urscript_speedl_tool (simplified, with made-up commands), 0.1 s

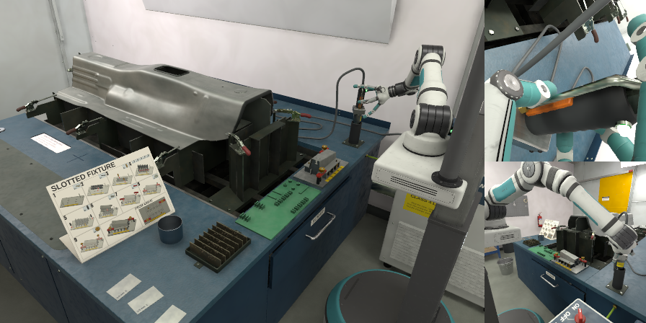R 646 730 1928, -84 41 35, 38 0 92, 40, tips 0 -27 145, 89 -29 145, 17 22 146, -17 23 145, -89 -29 145. Base. Camera 996, 0 50 87, 100 0 0

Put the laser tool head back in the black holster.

speedl(in_tool([-0.005, 0.001, 0.008, 0.00, 0.00, 0.00]), a=5)
rq_move(215)
set_thumb([0.000, 0.000, 0.000])
set_index([0.000, 0.000, 0.000])
set_middle([0.000, 0.000, 0.000])
set_ring([0.000, 0.000, 0.000])
set_little([0.000, 0.000, 0.000])
set_base([0.000, 0.000, 0.00])
